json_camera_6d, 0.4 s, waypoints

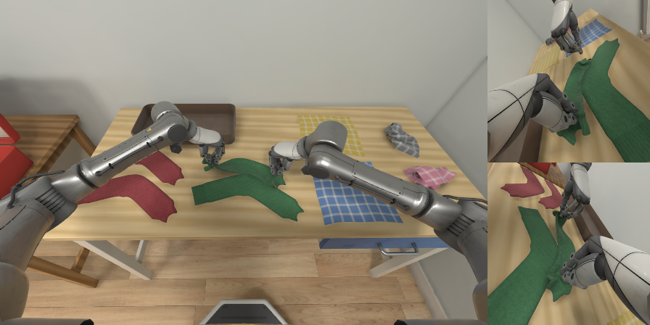R 119 31 713, 0 64 77, -79 -47 39, 0, tips 19 50 133, 27 58 137, 6 47 131, -11 54 131. L -106 -8 747, 0 64 77, -96 22 -18, 0, tips 17 -39 135, 25 -53 135, 7 -54 136, -11 -51 132. Base. Head 0 50. Camera 1467, 0 -64 -77
{"right": {"position": [0.119, 0.031, 0.713], "rotation": [-0.612, 0.611, -0.503, -0.791, -0.471, 0.390], "gripper": 0.000, "thumb": [0.019, 0.050, 0.133], "index": [0.027, 0.058, 0.137], "middle": [0.006, 0.047, 0.131], "ring": [-0.011, 0.054, 0.131]}, "left": {"position": [-0.106, -0.008, 0.747], "rotation": [0.287, 0.739, -0.610, -0.958, 0.221, -0.184], "gripper": 0.000, "thumb": [0.017, -0.039, 0.135], "index": [0.025, -0.053, 0.135], "middle": [0.007, -0.054, 0.136], "ring": [-0.011, -0.051, 0.132]}, "base": [0.000, 0.000, 0.000], "head": [0.002, 0.874]}

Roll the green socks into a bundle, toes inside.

{"right": {"position": [0.120, 0.044, 0.700], "rotation": [-0.611, 0.610, -0.505, -0.791, -0.470, 0.391], "gripper": 0.000, "thumb": [0.021, 0.063, 0.127], "index": [0.023, 0.046, 0.131], "middle": [0.006, 0.050, 0.133], "ring": [-0.011, 0.055, 0.132]}, "left": {"position": [-0.106, 0.005, 0.734], "rotation": [0.286, 0.737, -0.612, -0.958, 0.219, -0.183], "gripper": 0.000, "thumb": [0.023, -0.085, 0.109], "index": [0.018, -0.028, 0.122], "middle": [0.005, -0.038, 0.128], "ring": [-0.011, -0.052, 0.132]}, "base": [0.000, 0.000, -0.001], "head": [0.002, 0.874]}
